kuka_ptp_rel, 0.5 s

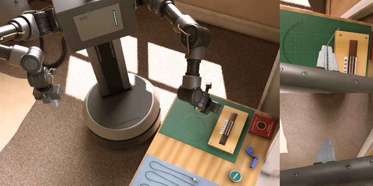R joints 137 42 -128 128 -67 24 -170, 420 -300 1035, 0 0 -100, 34 94 0, 0. L joints 97 17 -139 68 -75 11 87, 585 397 822, -12 46 -88, 79 58 19, 1. Torso joints 695. Camera 1334 -68 2315, -54 9 -84, 31 95 -10

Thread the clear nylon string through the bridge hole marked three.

R: PTP_REL {A1 -0.11, A2 -0.05, A3 -0.01, A4 -0.03, A5 0.04, A6 -0.08, A7 0.02}
R: GRIP(0.2)
L: PTP_REL {A1 2.77, A2 7.09, A3 4.65, A4 6.55, A5 6.55, A6 -2.08, A7 -15.19}
L: GRIP(5.4)
